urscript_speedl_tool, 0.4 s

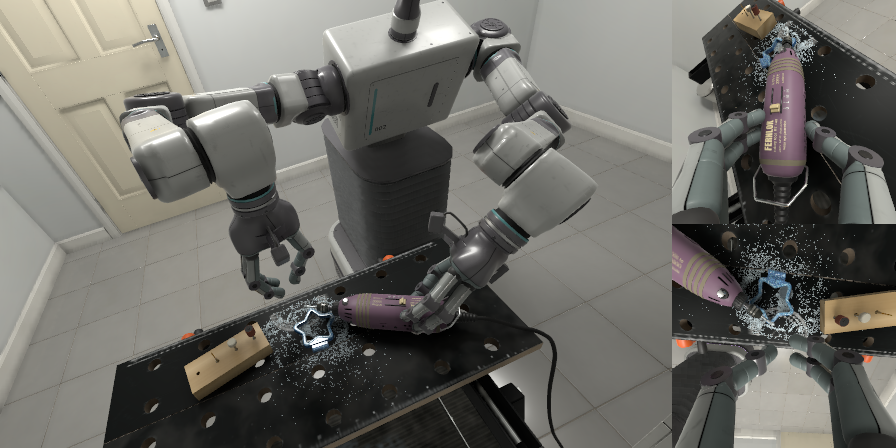R -143 385 346, -2 100 0, -87 -2 -49, 12, tips 0 -16 145, 12 14 146, -12 13 146. L 51 431 308, -72 68 -16, 18 40 90, 42, tips 0 30 145, 12 -28 146, -12 -30 146. Camera 466, -10 63 77, 99 16 0

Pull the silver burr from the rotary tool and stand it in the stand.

speedl(in_tool([0.005, -0.004, 0.018, 0.16, 0.14, -0.02]), a=5) # right
rq_move(227) # right
set_thumb([0.000, 0.000, 0.000]) # right
set_index([0.000, 0.000, 0.000]) # right
set_middle([0.000, 0.000, 0.000]) # right
speedl(in_tool([0.000, 0.000, 0.000, 0.00, 0.00, 0.00]), a=5) # left
rq_move(200) # left
set_thumb([0.000, 0.000, 0.000]) # left
set_index([0.000, 0.000, 0.000]) # left
set_middle([0.000, 0.000, 0.000]) # left
